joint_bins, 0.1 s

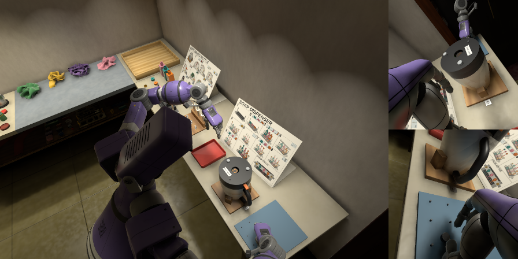R joints 103 79 -107 109 106 -33 -47, 412 -279 33, 0 0 -100, 50 86 0, 13, tips 17 27 107, 17 67 108, 6 43 74, -10 41 66. L joints 119 60 -83 100 118 -71 -42, 483 184 261, 1 0 -100, -18 98 0, 45, tips 15 -6 124, 15 -88 125, 7 -44 74, -10 -40 66. Torso joints 436. Base. Camera 105 -502 1151, 26 63 -74, 87 -48 -11

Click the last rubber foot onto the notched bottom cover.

137 123 113 125 130 135 127 35 128 128 128 128 128 128 128 128 128 128 128 128 128 128 128 128 128 128 128 119 128 128 128 128 128 128 128 128 128 128 128 128 128 128 128 128
